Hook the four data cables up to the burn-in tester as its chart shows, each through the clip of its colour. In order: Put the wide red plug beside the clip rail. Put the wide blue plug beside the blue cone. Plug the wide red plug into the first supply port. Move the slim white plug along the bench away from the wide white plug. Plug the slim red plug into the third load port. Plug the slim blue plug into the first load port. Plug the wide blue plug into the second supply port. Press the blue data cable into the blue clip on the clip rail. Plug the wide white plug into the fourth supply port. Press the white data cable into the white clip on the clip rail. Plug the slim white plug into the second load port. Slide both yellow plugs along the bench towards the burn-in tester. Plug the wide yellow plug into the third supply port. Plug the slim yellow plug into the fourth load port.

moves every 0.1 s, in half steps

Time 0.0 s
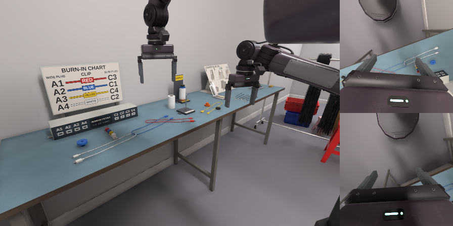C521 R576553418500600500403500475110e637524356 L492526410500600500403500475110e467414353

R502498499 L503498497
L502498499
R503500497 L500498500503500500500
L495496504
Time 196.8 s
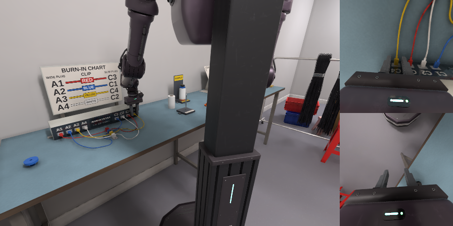C521 R609581512500600500405500530044e595523423 L443601512500600500424500435029e463513432

Le471480518
Le471478518
Le472476520
Le475474523
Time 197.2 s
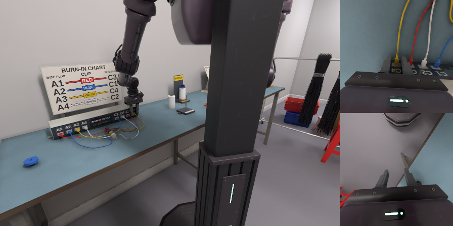C521 R609581512500600500405500530044e595524423 L443601512500600501424500435029e457509435

Le476474524
Le479474525
Le482474525
Le484472525
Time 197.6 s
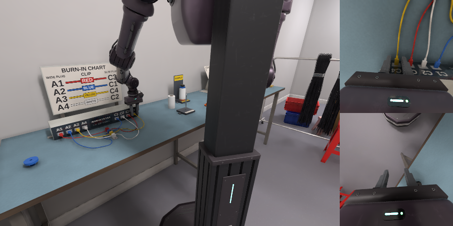C521 R609581512500600500405500530044e595524423 L443601512500600501424500435029e452504439

L500496497e486474524
L499480496e485482510
L497462490500498500500e480492491
L495458465500488500500
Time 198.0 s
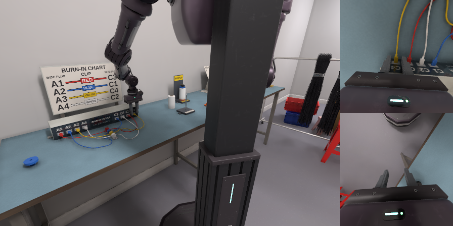C521 R609581512500600500405500530044e595523423 L443599512500600501424500435029e447501439

L496462434500476500500
L494470410500468500500e461516413
L494480400500466500500e465510408
L494484397499464498500e472506407
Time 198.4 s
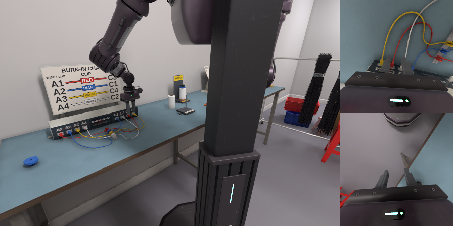C521 R609581512500600500405500530044e595524423 L441591494499600501440500420029e439504420

L495484398499464498500
L494486400500464500500
L494486400500464500500
L494484397499464498500
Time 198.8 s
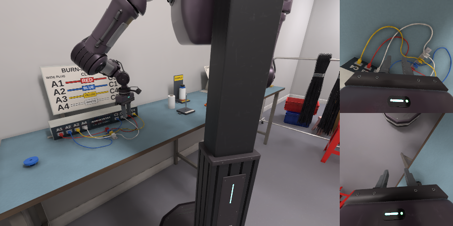C521 R609581512500600500405500530044e595524423 L440588472499600501464500407029e434503399

L494484397499464498500
L494484400500464500500
L495486401500466500500e498464412
L496486406500468500500e505462417
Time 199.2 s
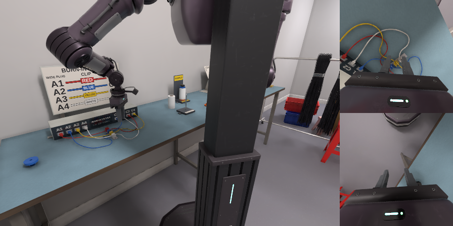C521 R609581512500600500405500530044e595524424 L438584450500600501491501400029e431495378

L497486413500470500500e508460424
L495488427498474501500
L497492438500478500500e523482446
L498494450500482500500e538500452
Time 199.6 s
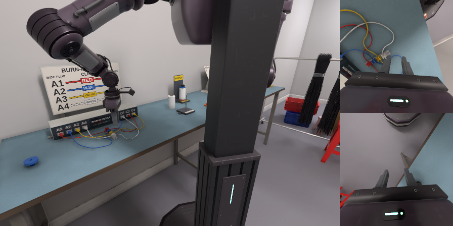C521 R609581512500600500405500530044e595524424 L437582434500600501511501401029e435487363

L500494459500486500500e534502462
L501496476e516498482
L501498492498498501500
hold
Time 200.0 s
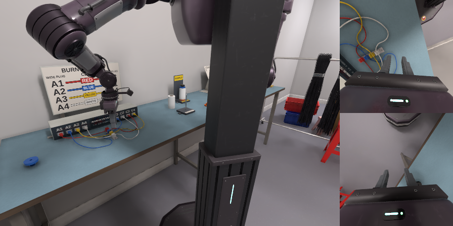C521 R609581512500600500405500530044e595524424 L437581429500600500518500402029e439487357

hold
hold
hold
hold
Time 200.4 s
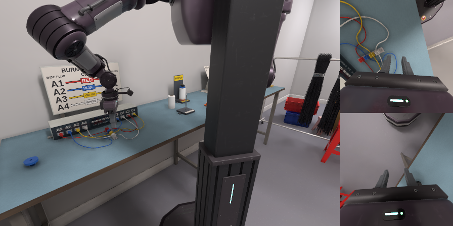C521 R609581512500600500405500530044e595524424 L437581429499600500518500402029e439487358

hold
L503498497
L504498499
hold
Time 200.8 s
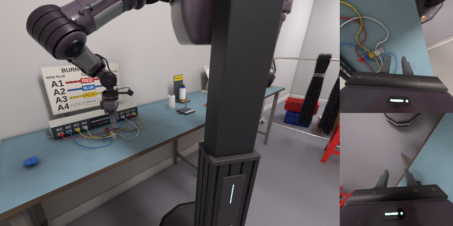C521 R609581512500600500405500530044e595524424 L437581429499600500518500402029e439487358

hold
hold
L498506507500514500500
L492516519500532500500
L485524530502548499500
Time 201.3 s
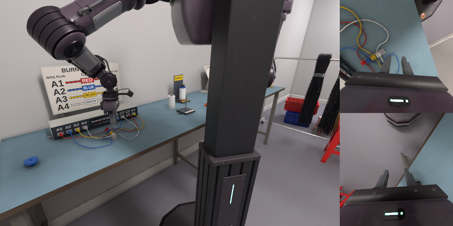C521 R609581512500600500405500530044e595524424 L436583431499600500506500400029e437488360

L482528535502558499500
L482530538500562500500
L481532541500564500500
L481532541500564500500
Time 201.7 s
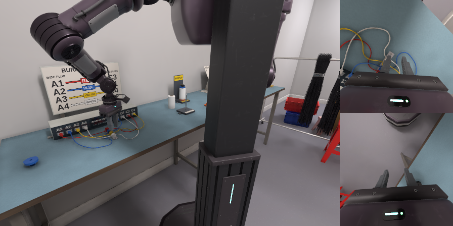C521 R609581512500600500405500530044e595524424 L432590440500600500461500408029e431489371

L482530538502562499500
L484532534503556500500
L490536526501546502500
L496540514500526500500
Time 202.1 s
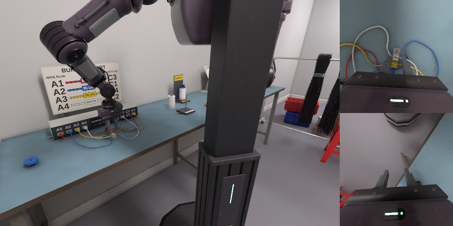C521 R609581512500600500405500530044e595524424 L428598447500600500426500432029e429493380

L500540503500508500500
L503532497
L502522499
L502510499
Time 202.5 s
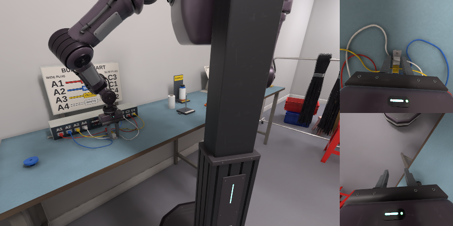C521 R609581512500600500405500530044e595524424 L428605448501600500424500435029e431497383

L502502499
hold
hold
L502484499
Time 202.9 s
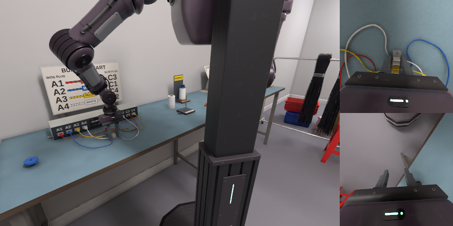C521 R609581512500600500405500530044e595524424 L428606448500600500424500435029e431497383

L502466499
L499452496500496500500
L495448491500494500500
L492452491500492500500
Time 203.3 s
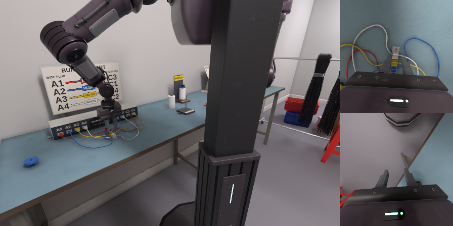C521 R609581512500600500405500530044e595524424 L427596447500600500426500433029e428492380

L491462489500492500500
L494478492500494500500
hold
hold
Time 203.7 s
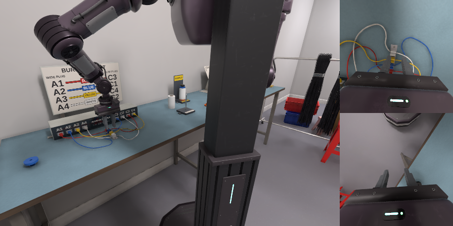C521 R609581512500600500405500530044e595524424 L425592446500600500429500430029e427489378

hold
hold
L483496483500500500539
L461494464500498500500
L442494447
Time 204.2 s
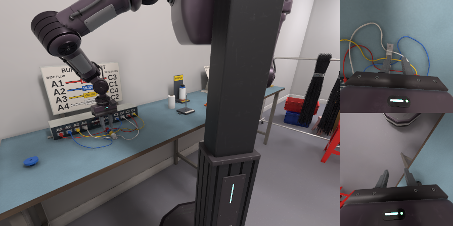C521 R609581512500600500405500530044e595524424 L422592444500600500429500430029e426486377

L431494437501498502500e481448477
L425492432e484448480
L423492433500498500500
L423492433
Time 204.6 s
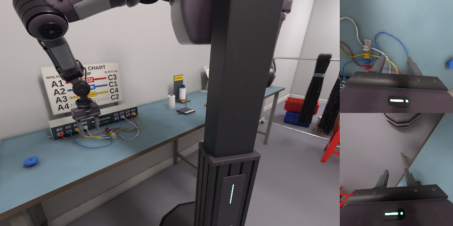C521 R609581512500600500405500530044e595523424 L405591428500600500430500429068e423475372

L423494433500498500500
L422498432501496502500
L421502433
L422506435498498501500
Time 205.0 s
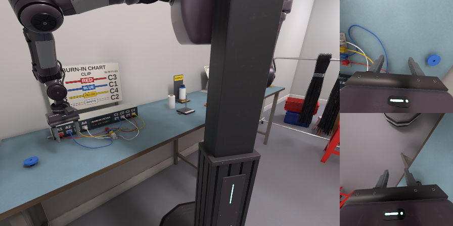C521 R609581512500600500405500530044e595523424 L387590414500600501431501427068e422472369

L423508436498498501500
L426506439
L431506443500496500500
L440504451
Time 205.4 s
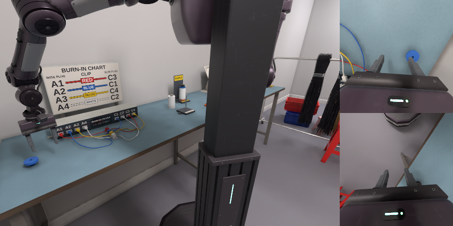C521 R609581512500600500405500530044e595523424 L370592400501600500433501426068e421474375

L451504458
L462504466
L473502473
L486498486
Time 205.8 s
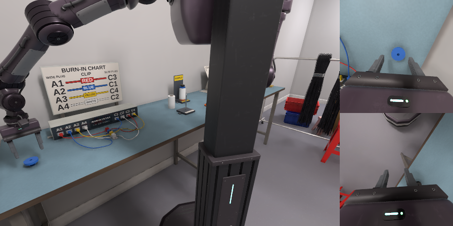C521 R609581512500600500405500530044e595523424 L360594393501600501433501426068e420480384

L496498495
L503498497498498501500
hold
L503496497
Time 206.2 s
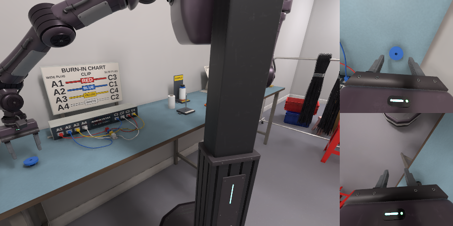C521 R609581512500600500405500530044e595523424 L360594393500600500434500425068e420480385

hold
hold
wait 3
L504496499
hold
